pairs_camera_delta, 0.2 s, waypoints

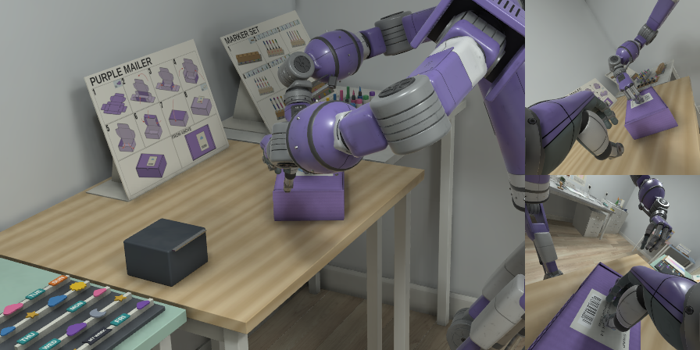R 107 -23 1963, 13 94 33, -8 34 -94, 22, tips 15 28 125, 24 65 125, 6 66 125, -10 41 66. L 44 3 1714, 1 68 73, 20 72 -67, 34, tips 15 -22 125, 24 -71 126, 7 -72 126, -10 -40 66. Base. Camera 1548, -5 -93 -36

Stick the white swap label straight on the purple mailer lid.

R: position x=-6 y=-8 z=-3 rotation rx=+0.0 ry=+0.1 rz=-0.1 grip=+1 thumb thumb_x=+0 thumb_y=+0 thumb_z=+0 index index_x=+0 index_y=+0 index_z=+0 middle middle_x=+0 middle_y=+0 middle_z=+1 ring ring_x=+0 ring_y=+0 ring_z=+0 | L: position x=-1 y=+0 z=+0 rotation rx=+0.0 ry=+0.0 rz=-0.1 grip=+1 thumb thumb_x=+0 thumb_y=+0 thumb_z=+0 index index_x=+0 index_y=+0 index_z=+0 middle middle_x=+0 middle_y=+0 middle_z=+0 ring ring_x=+0 ring_y=+0 ring_z=-1 | base forward=+0 left=+0 turn_left=+0.0
